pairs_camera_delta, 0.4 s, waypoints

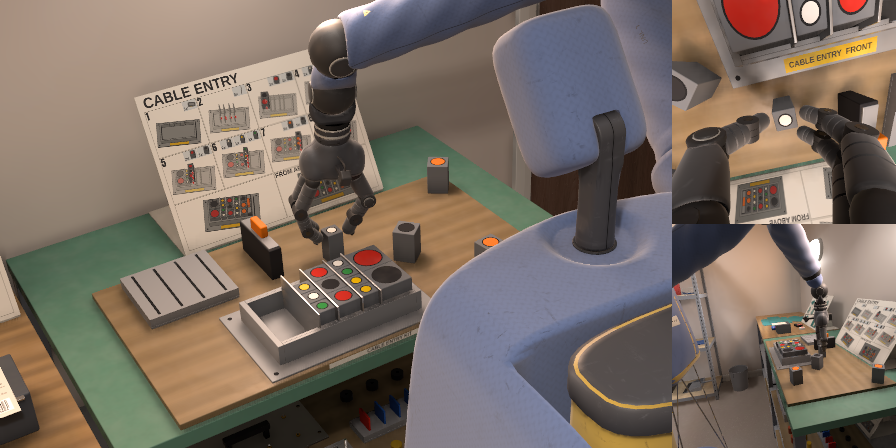R -7 4 1920, -1 83 56, -97 12 -19, 37, tips 0 -31 177, 15 29 178, -15 29 178. Camera 1972, -7 -85 -53

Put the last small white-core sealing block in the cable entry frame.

position x=-1 y=+0 z=+1 grip=-10 thumb thumb_x=+0 thumb_y=+5 thumb_z=+0 index index_x=+0 index_y=-5 index_z=+0 middle middle_x=+0 middle_y=-6 middle_z=+0
